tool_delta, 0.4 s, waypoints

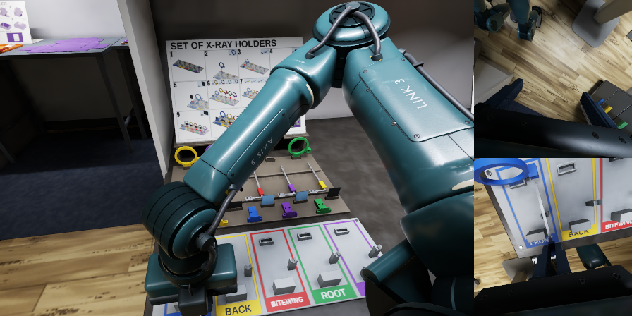R -57 401 149, 0 100 -1, 99 0 15, 11. L -455 221 -47, 0 100 0, -87 0 -49, 110. Base. Head -29 37. Camera 464, 0 60 80, 100 0 0

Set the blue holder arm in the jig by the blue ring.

R502499509502499500489 B500500500 E501500
